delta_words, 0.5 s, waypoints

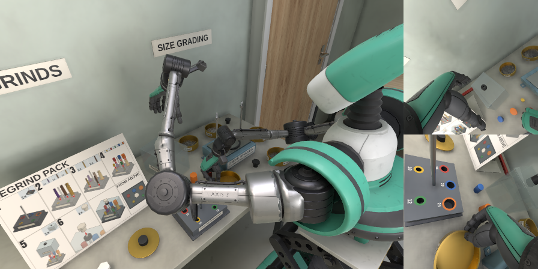R 20 676 646, 29 96 -3, -95 29 9, 1, tips 15 38 125, 24 53 125, 6 54 126, -10 40 66, -21 39 59. L -131 371 679, 0 100 0, 63 0 -78, 96, tips 15 12 123, 21 -106 124, 4 -106 125, -13 -107 122, -28 -104 102. Base. Camera 712, -3 56 83, 100 5 0

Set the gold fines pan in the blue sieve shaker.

R up 44 open 1t501513495i498492498m499496497r500500495l501501497 L right 0 B500500500
